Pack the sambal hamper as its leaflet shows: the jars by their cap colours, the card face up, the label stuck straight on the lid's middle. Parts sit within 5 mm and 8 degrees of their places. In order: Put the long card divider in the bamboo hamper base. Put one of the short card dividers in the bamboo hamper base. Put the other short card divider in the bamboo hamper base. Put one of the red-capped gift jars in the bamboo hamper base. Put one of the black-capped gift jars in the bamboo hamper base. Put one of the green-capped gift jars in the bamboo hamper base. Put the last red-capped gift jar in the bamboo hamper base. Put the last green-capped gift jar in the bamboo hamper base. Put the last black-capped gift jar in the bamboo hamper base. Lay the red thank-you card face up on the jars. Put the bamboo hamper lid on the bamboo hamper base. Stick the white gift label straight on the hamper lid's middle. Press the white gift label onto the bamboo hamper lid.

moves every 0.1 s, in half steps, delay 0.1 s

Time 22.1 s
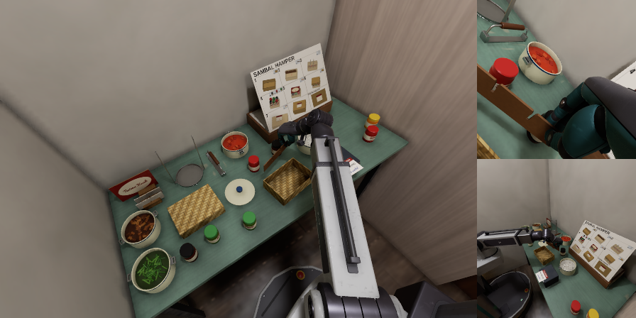C551 R527683417497600509424492565000t515540622i524555621m506554623r492529568l483531561e550638373

hold
hold
B496502500
B485505500
Rt501505498m500496498 B469509501
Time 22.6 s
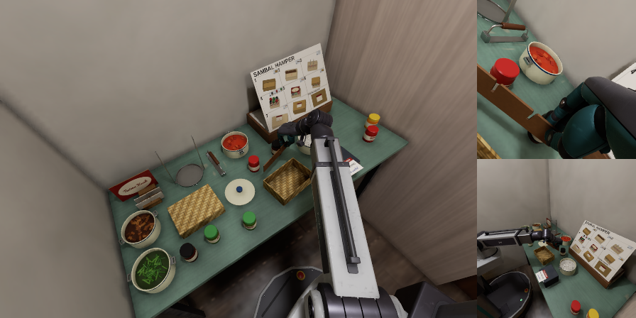C551 R527683415498600508424493565000t515540622i524555621m506554623r492529568l483531561e551638370

B457512501
B453513501
B457512500
B468510500
B484505500
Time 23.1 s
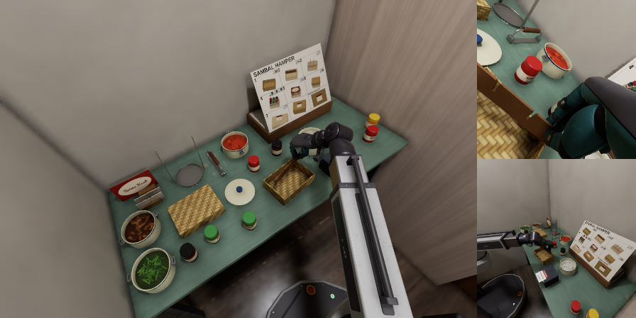C551 R538682395497600509424492565000t515540622i524555621m507554622r492529568l483531561e561638351

hold
R497504508
hold
hold
hold
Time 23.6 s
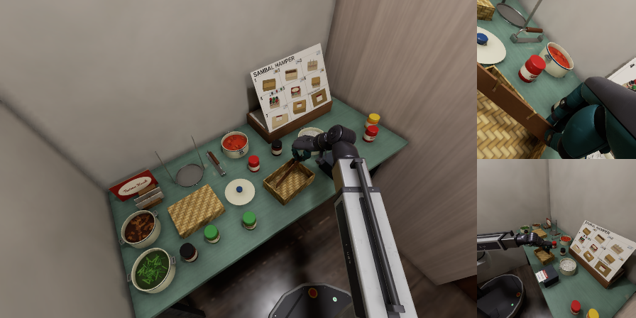C551 R538683395497600509424492565000t515540622i524555621m507554622r492529568l483531561e562638351

hold
hold
R498514506497498498500
R498528509494494498500
R498532509
R498526506497496500500
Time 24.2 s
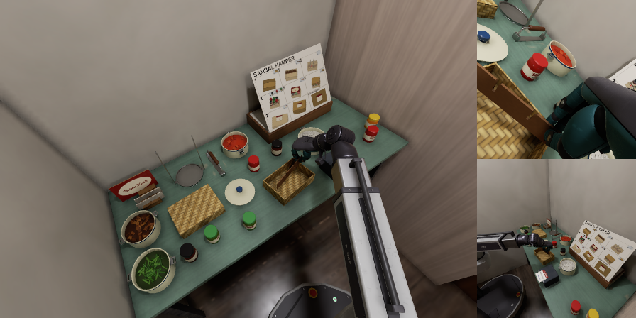C551 R539686396498600506423495563000t515540622i524555621m507554622r492529568l483531561e562641353

R498518503498498499500
R499514502
R501510496500508500500
R505506494500516500500
R506502492500520500500
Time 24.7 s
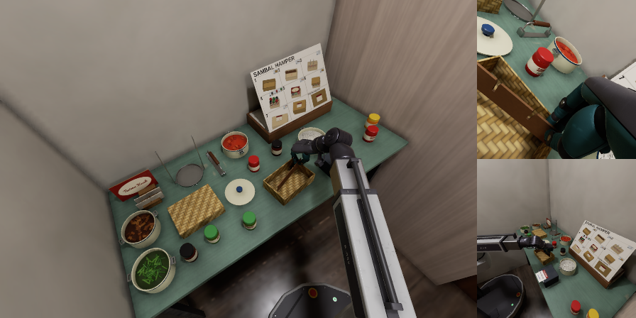C551 R539690396498600505424495565000t515540622i524555621m507554622r492529568l483531561e562644352

R505502494500518500500
R505504494500518500500
R504504495501516498500
R501510496
R498516499
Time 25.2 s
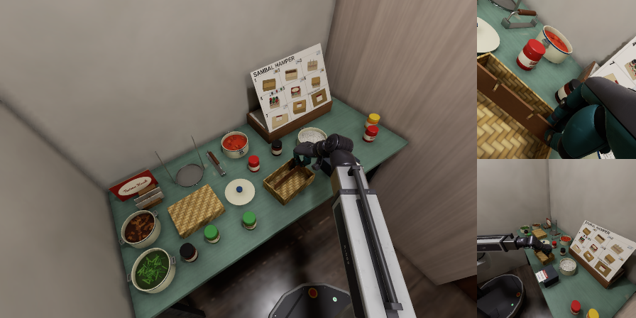C551 R540691394499600506434495575000t515540622i524555621m507554622r492529568l483531561e561644348

R499522502498500499500
R499524502
R499528502
R499532502
R499534502
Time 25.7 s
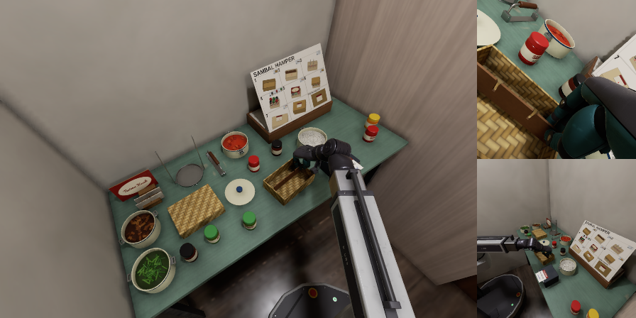C551 R541698394500600505435496576000t515540622i524555621m507554622r492529568l483531561e560650347

R499530502t499506498i500498500m499497499
R498520499
hold
hold
R499500502
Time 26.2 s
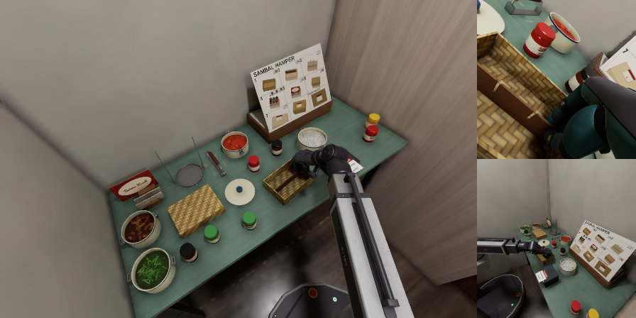C551 R541703394500600505435496576000t514540622i524555621m506554623r492529568l483531561e560654347

hold
hold
hold
R500500500
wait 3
R498500503500504500500
